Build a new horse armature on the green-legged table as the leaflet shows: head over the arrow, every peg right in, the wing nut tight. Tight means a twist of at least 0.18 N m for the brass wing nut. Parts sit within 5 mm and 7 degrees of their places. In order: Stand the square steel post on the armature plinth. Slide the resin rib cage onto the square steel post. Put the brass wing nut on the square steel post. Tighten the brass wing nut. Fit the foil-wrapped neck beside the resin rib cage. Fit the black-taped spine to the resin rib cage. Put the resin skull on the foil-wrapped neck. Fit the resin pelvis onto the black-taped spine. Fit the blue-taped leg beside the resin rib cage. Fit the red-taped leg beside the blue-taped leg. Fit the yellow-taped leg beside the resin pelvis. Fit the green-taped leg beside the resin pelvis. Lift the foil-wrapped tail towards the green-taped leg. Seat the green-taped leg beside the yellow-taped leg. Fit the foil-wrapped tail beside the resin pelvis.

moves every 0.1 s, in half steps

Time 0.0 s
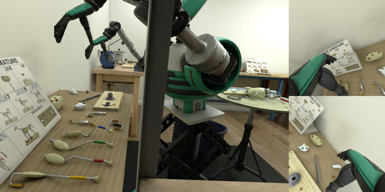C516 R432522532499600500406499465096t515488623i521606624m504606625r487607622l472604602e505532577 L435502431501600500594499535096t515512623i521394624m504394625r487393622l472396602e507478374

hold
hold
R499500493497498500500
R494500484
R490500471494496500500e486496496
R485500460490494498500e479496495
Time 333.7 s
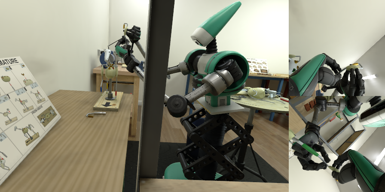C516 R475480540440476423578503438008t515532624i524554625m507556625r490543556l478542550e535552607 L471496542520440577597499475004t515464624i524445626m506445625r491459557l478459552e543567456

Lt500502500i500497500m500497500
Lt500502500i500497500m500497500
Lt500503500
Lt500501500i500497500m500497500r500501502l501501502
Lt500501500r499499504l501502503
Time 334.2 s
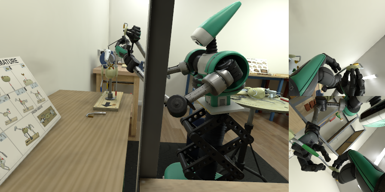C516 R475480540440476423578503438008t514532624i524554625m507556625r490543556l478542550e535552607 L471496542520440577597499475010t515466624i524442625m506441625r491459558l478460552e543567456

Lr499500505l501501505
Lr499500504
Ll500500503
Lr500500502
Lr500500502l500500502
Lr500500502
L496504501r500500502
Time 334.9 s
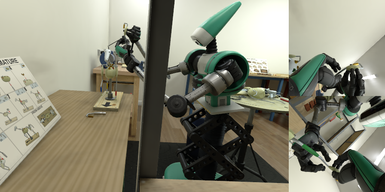C516 R475480540440476423578503438008t514532624i524554625m507556625r490543556l478542550e535552607 L471496542520440577597499475012t515467624i524440625m507440625r490460565l478461559e543567456

Lt500496500i500505500m500505500
hold
Lt500496500i500505500m500505500
Lt500496500i500506500m500505500
Lt500499500i500503500m500501500
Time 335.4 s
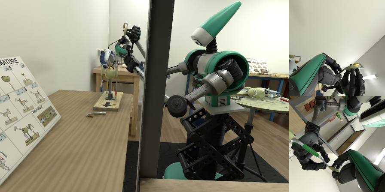C516 R475480540440476423578503438008t514532624i524554625m507556625r490543556l478542550e535552607 L471497542520440577597499475003t515463625i524445626m507445626r490460566l478461559e543567457

Lt500495498i499503498m500502498r500500499
Lt501489496i498504497m499504497r500500497l501500497
Lt501487495i498505497m499505497
Lr500500497
Li499506498r500500497l501500498
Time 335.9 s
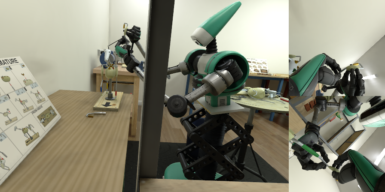C516 R475480540440476423578503438008t514532624i524554625m507556625r490543556l478542550e535552607 L471496542520440577597499475001t515461624i523445625m506446625r490460563l479461556e543567457

Lm500505498l501500498
Lr500500497l500500498
Lr500500497l500500498
Rt503508498i498493497m500497499
Rt501503499i499498499m500499499 Lr500499497l500499498
Rt500499500i500501500m500501500
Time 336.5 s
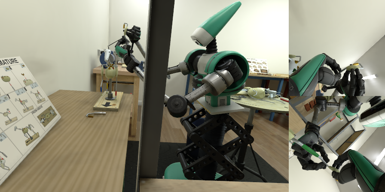C516 R475480540440476423578503438009t514531624i524555625m507556625r490543556l478542550e535552607 L471496542520440577597499475001t515461624i523446625m506446625r490459558l479460553e543567456

Rt500499500i500501500m500502500
Rt500498500i500502500m500502500 Lr500499499l500499499
Rt500498500i500502500m500503500
Rt500495500i500507500m500507500r500499501l500499501
Rt500493500i500512500m500510500r500499502l501497503 Lr499499499l500499499
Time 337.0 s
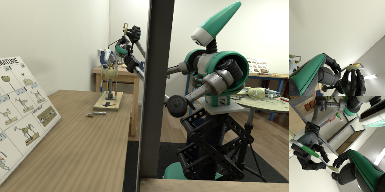C516 R475480540440476423578503438019t514527624i524560625m507562625r490543556l478541551e535552607 L471497542520440577597499475001t515461624i523446625m506446625r490458557l478459551e543567456

Rt501495500r500498506l500499504
Rt501498500m499505500r500499504l501498504
Rr500498507l501499505
Rt500501500r500499505l501499504
Rl500500503
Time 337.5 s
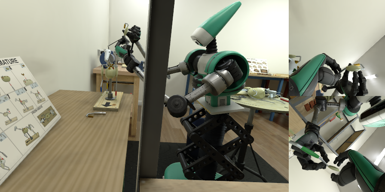C516 R475480540440476423578503438030t515524624i524569625m506569625r490540565l479539558e535552607 L471497542520440577597499475001t515461623i523446625m506446625r490458556l478458551e543567457

Rr500500502
Rl500500501
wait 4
R501504507
R505506514
R514510528501500499500
R523514544503500500500
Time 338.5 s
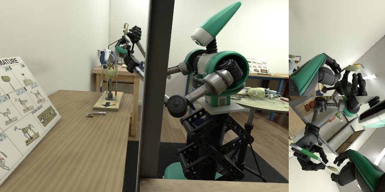C516 R477481542440477423578503438029t515525624i524569625m506569625r490540566l478539559e537553608 L471497542520440577597499475001t515461623i523446625m506446625r490458556l478458551e543567457

R528516564508502500500e527504545
R531516580514504501500
R530514594523506501500 L496502504
R527510602528506502500 L496502504499500501500
R524508599531506502500 L495498507493502501500
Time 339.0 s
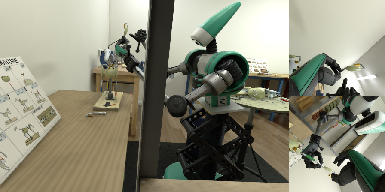C516 R485485562437487423576513436029t515525624i524569625m506569625r490540566l479539559e545552621 L471496542520440578597499474001t515461623i523446625m506446625r490458556l478458551e543567457

R521506589531506502500e526456550 L495496510486502502500
R515504567524506500500 L495492512479504503500
R509504546516504499500 L495488515471504504500
R502504523508502500500 L493486519466504507500
L492490518466504507500
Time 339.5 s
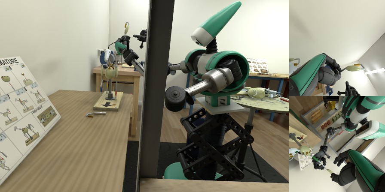C516 R489486576434500425573526436029t515525624i524569625m506569625r490540566l479539559e549545630 L471494545525457587596498472001t515461623i523446625m506446625r490458556l478458551e537554449

R497502503501500499500 L492502515469496504500
R497504503 L491514508474488501500
L494524503484486501500
L497530500494486500500
L499532499499486499500e515480451
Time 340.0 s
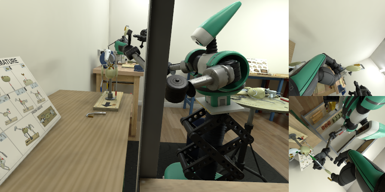C516 R489486576434501425573526436029t515525624i524569625m506569625r490540566l479539559e549544630 L470498547518474595598495480001t515461623i523446625m506446625r490458556l478458551e536542440

L500532500499486499500e517510468
L501538499500484500500e523560493
L503550500504482499500
L504558496509480498500
L507564496513478496500
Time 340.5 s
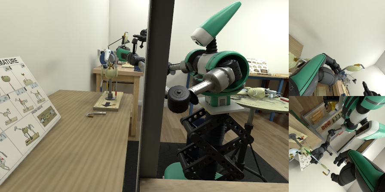C516 R489486576434501425573526436029t515525624i524569625m506569625r490540566l479539559e549545630 L471507546506473596600494492000t515461623i523446625m506446625r490458556l478458551e541557442

L512580495517472495500
L516594494519468494500t502490497i499507497m499506497r500499500
L517602495520468493500
L514598498520470495500
L506588500516474497500
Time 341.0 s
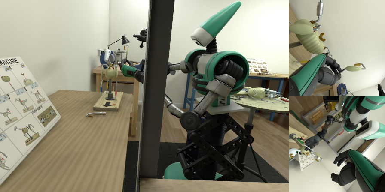C516 R489486576434501425573526437029t515525624i524569625m506569625r490540566l479539559e549545630 L475529544480458588598489517000t515462624i524447625m506447624r490457556l478458551e567588464

L494574503511482498500t502489496i499505498m500504498
L481556506507490499500
L471546510
L465538509501498499500
L465536509
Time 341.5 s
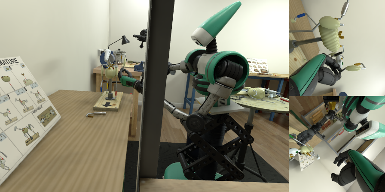C516 R489486576434501425573526436029t515525624i524569625m506569625r490540566l479539559e549545630 L470543544472453584596487525000t515462624i524446625m506447624r490457556l478458551e574591473

L468532510
L471528510
L478522506
L486516505
hold
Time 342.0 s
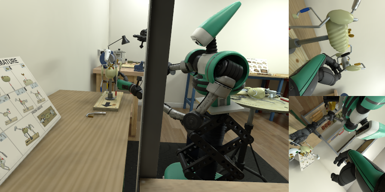C516 R489486576434501425573526436029t515525624i524569625m506569625r490540566l478539559e549545630 L465548546471453583596486525000t515462624i524446625m506447624r490457556l478458551e570590473

hold
L497502503
hold
hold
L499502501499500499500
L499502501496500496500
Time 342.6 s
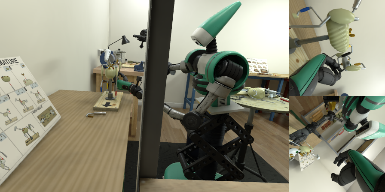C516 R489486576434501425573526436029t515525624i524569625m506569625r490540566l479539559e549545630 L465548546471453584596486525000t515462624i524446625m506447624r490457556l478458551e570590473

L500504500493500493500
L500504500491498490500
L500502500489498488500
L500500500488498487500
L499502499489500488500e505502485
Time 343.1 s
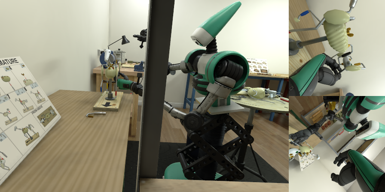C516 R489486576434501425573526436029t515525624i524569625m506569625r490540566l479539559e549545630 L465549545467463587594480527000t515462624i524446625m506447624r490457556l478458551e572590474

L499502501492500491500
L499504501
hold
hold
L497502503
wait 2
L497506503i498506498
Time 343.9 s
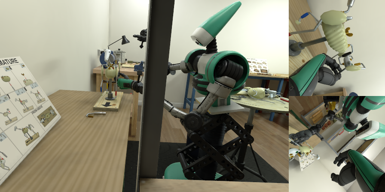C516 R489486576434501425573526436029t515525624i524569625m506569625r490540566l479539559e549544630 L465549545465467588593477528000t515462624i524446625m506447624r490457556l478458551e572590473

L497510503
L497514503
L497514503
L497512503
L497512503
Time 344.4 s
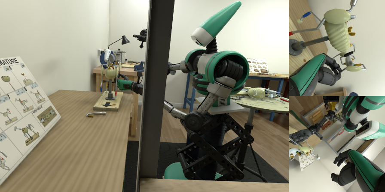C516 R489486576434501425573526436029t515525624i524569625m506569625r490540566l478539559e549544630 L465551545466467588593477528000t515461624i524446625m506447624r490457556l478458551e573591473

hold
Li498507497m500503499
Li499503499m500502499
Lt500505502i501499501m501499502r500503510l501503509
Lt500502502i501501501m500501502
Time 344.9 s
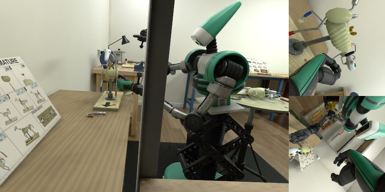C516 R489486576434501425573526436029t515525624i524569625m506569625r490540566l479539559e549544630 L465552545465467588593477528000t515457622i523448625m506449624r490458557l478459552e573591473

hold
Lt500498501m500501500
Lt500499500m500502499
Lt500493498i499504499m500504498r500500499l500500499
Lt500491497i499505499m500505498r500500497l501500497
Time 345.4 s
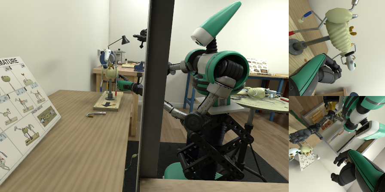C516 R489486576434501425573526436029t515525624i524569625m506569625r490540566l479539559e549544630 L465552545465467588593477528000t515459624i524449625m506450625r490460566l479461560e573591473

Lt500496499i499503499m500502499
Lr500500497
Lt500498499i499502499m500501499r500499498l500499498
Ll500499499
Lr500499500
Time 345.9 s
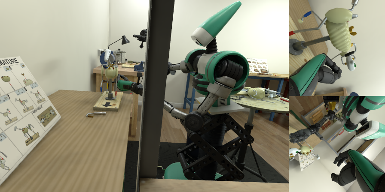C516 R489486576434501425573526436029t515525624i524569625m506569625r490540566l478539559e549544630 L465552545465467588593477528000t515460625i523452625m507451625r490460562l479460556e573591473

Lt501494499
hold
Lt500495499r500500499
Lt500497498i501498500
Lr500500501l500500501
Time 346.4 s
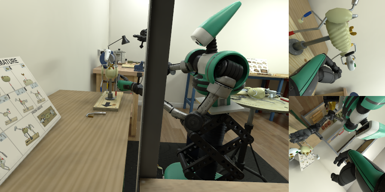C516 R489486576434501425573526436029t515525624i524569625m506569625r490540566l479539559e549544630 L465552545465467588593477528000t515460625i523452625m507450625r490459562l479460556e573591473

hold
Lt500495499i500499500r500500501
R497504503 L500502503i501495501
R498506504499504496500 L508494500497502500500t500502500i500497500m500494501
R501510507499508490500 L521484500494504503500t500511500i503484502m501487501r500500502l500500501
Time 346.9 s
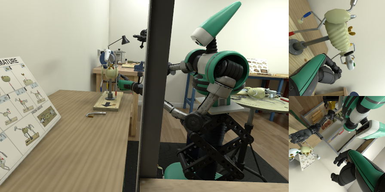C516 R489486577433502426572524435029t515525624i524569625m506569625r490540566l478539559e550545630 L466551545466468589593478528000t514461624i523451625m507448625r490459563l478460557e573591473

R505516509501514483500 L540470497491508505500t500517500i501484500m501483501l500500502
R508520512501518477500 L554458495488512505500i501481500m499485500r500500502
R509526513501520475500 L564448494487514506500t500508500r500500502
R509528513502522472500 L566440492484516509500t500502500i499494500l501501501
R509528513502524469500 L556432490487518512500m500499500r500501501
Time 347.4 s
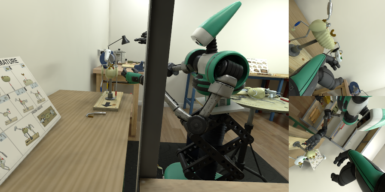C516 R492492579423518439564511424029t515525624i524569625m506569625r490540566l478539559e557546635 L482538543478476595597486520031t515476624i524431626m506431625r490459566l479461559e573591461

R506528513502524469500 L540424491489518515500e459466416
R506526513502524469500 L519420491492518515500
R506528513503524470500 L499422493493518517500
R508528515503524470500 L479436497495516515500
R508528515500524470500e538480525 L467454505496512514500
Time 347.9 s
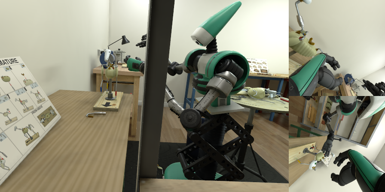C516 R494499582419540456547497412029t515525624i524569625m506569625r490540566l479539559e566544641 L484520541494480598600500506031t515476624i523431626m506431625r490460566l479461559e559579446

R508526515500526470500 L464474508497508511500
R508526512500526470500 L470488508498504507500
R508526512502524469500
R508526512502524469500 L493502504
R508526515503524470500
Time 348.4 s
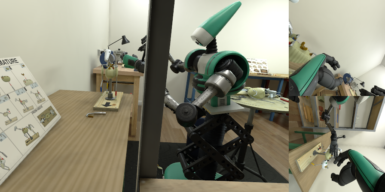C516 R496505585424559473526489404029t515525624i524569625m506569625r490540566l479539559e574539646 L480517542498481598600504503031t515476624i523431626m506431625r490460566l479461559e552573444

R506526513502524472500
R506526513500524470500
R506526513502524469500
R506528513502524469500
R506528513502524469500
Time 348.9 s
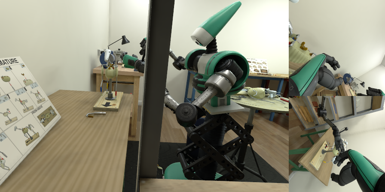C516 R499512589438578489501487401029t515525624i524569625m506569625r490540566l478539559e579532648 L480517542498481598600504503031t515476624i523431626m506431625r490460566l479461559e552573444

R506528513500524470500
R508526515502524472500
R508528515503524470500
R505528514503526470500
R505528514500526470500
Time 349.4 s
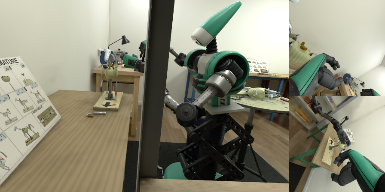C516 R502519592462592503474492404029t515525624i524569625m506569625r490540566l479539559e582525649 L480517542498481598600504503031t515476624i523431626m506431625r490460566l479461559e552573444

R505530514500524470500
R505528514502522472500
R502524511503518476500
R502518509501514483500
R501514507501508489500
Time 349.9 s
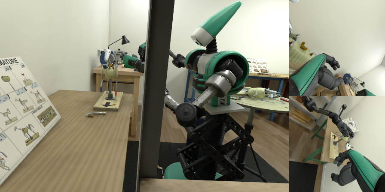C516 R504524595482598508457499410029t515525624i524569625m506569625r490540566l478539559e577528648 L480517542498481598600504503031t515476624i523431626m506431625r490460566l479461559e552573444

R501508504500504494500
hold
hold
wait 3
R498506504
hold
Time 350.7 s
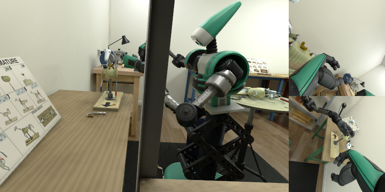C516 R504525595483598508457500410029t515525624i524569625m506569625r490540566l479539559e577528648 L480517542498481598600504503031t515476624i523431626m506431625r490460566l479461559e552573444

hold
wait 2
Lt500505501i499493501m499506497
Lt500517502i497480502m499518483
Lt501528500i496471500m499526463
Lt501531498i495474498m500520459
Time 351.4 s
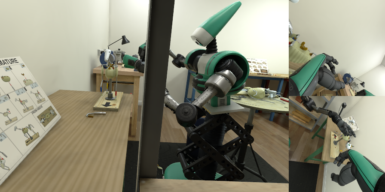C516 R504525595483598508457500410029t515525624i524569625m506569625r490540566l478539559e577528648 L480517542498481598600504503051t515496626i520407627m505454599r490460566l479461559e552573444

Li494482496m501508470
Lm501500484
Lm501499493
Lm500500496
L497502500499500501500t500492501i500504501
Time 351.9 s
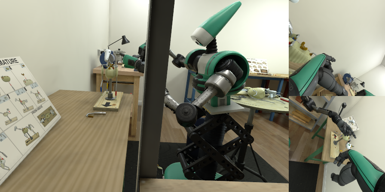C516 R504525595483598508457500410029t515525624i524569625m506569625r490540566l479539559e577528648 L480517542498481598600504503071t515511623i515394624m506457575r490460566l479461559e552573444

L497500494494502503500t500487501i500509502m500500499
L501498486491504505500t500485499i500511501
L503494473484506509500t500488495i500513498
L505492463478510512500t500489488i500511493
L505488455472512514500t500489484i500512486
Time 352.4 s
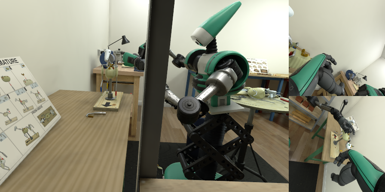C516 R504525595483598508457500410029t515525624i524569625m506569625r490540566l479539559e577528648 L481516536504493600599511497040t516490617i515414621m506456574r490460566l479461559e550563433

L504488451471512515500t501490487i501511485e513384394
L504486448469510517500t501489492i501510489e522400413
L506486447471510515500t501491497i501510495e528434438
L508488449468512515500t500498499i500501498
L508486452469514517500t499502500i500501500
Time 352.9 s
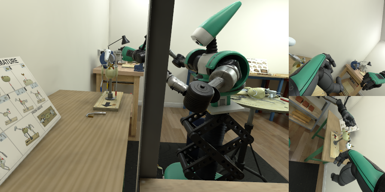C516 R504525595483598508457500410029t515525624i524569625m506569625r490540566l478539559e577528648 L483513522512521597596523483022t517478606i516427607m506456574r490460566l479461559e552543416

L508484452469514517500t500499500i500503500
L508486452471514515500
L508486452469512517500
L508486455471512515500t500499500
L508486458472512514500t500497499i500504499m500500499r500500499l500500499
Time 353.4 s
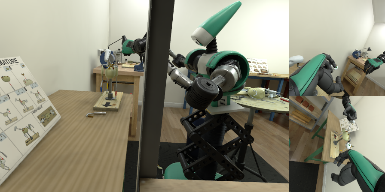C516 R504525595483598508457500410029t515525624i524569625m506569625r490540566l479539559e577528648 L486510509517546587589530466019t517477606i517430608m506456574r490460566l479461559e554539413

L505490463477510513500t500501500i500501500m500500501r500499500l500500501
L503494473484506509500t500499500i500499500m500500501l500500501
L499496484488504505500m500500501r500500501l500500501
hold
hold
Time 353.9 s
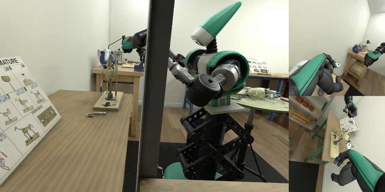C516 R504525595483598508457500410029t515525624i524569625m506569625r490540566l478539559e577528648 L488509503518557580586531459018t517475606i517430608m506456575r490460566l479461560e554536412

hold
L497502503
hold
R497512503e493512498 L496512501e507518493
R497528503e485534498 L494528503e499550501
R494548503500500497500e479556497 L490550504500500497500e488582508
R493560504e480566499 L490560504e487596509
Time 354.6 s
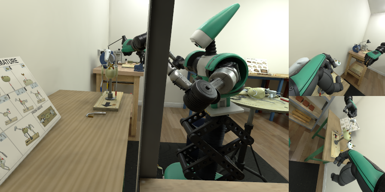C516 R504530595483598508457500410029t515525624i524569625m506569625r490540566l479539559e576533648 L487514503518557580586531459018t517475606i517430608m506456575r490460567l479461560e552544414

R493566504e487566501 L491566502e488596508
R498558504e487564501 L497554503e490586504
R503548503e482564498 L500546503e489576502
R503542503e478562496 L500538503e486570502
R503536503e476558497 L500534503e484568503
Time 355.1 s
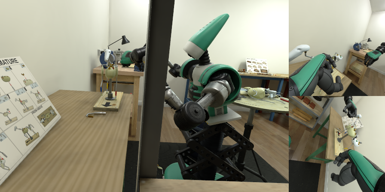C516 R503543595484598508457501410029t515525624i524569625m506569625r490540566l478539559e572550648 L487527503519556581586530459018t517475606i517430608m506456575r490460567l479461560e546565417

R503522503499500501500e477542499 L503518503e480556505
R503506503e486518499 L503502503500500503500e489532502
hold
hold
hold
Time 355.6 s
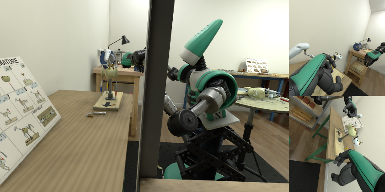C516 R504545595483598508457500410029t515525624i524569625m506569625r490540566l478539559e569556647 L488528503518557581586532459018t517475606i517430608m506456575r490460567l479461560e542572419

hold
R505512506502500496500 L489512497497504500500
R515516511505498490500 L484518491493506504500
R530524516507498483500 L476526482490512509500
R543530521508496476500 L468536473485516513500
